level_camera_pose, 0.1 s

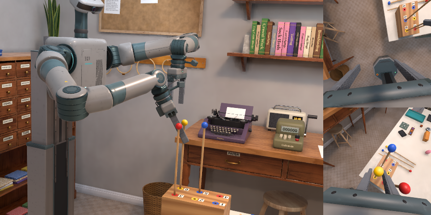R 109 385 1419, 50 87 3, 7 0 -100, 39. L 81 302 1726, 0 100 0, -41 0 -91, 128. Camera 705, 1 19 98, 100 -5 0
R527596605550587503507500400039 L520575682500600500459500409128

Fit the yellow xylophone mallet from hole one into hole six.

hold
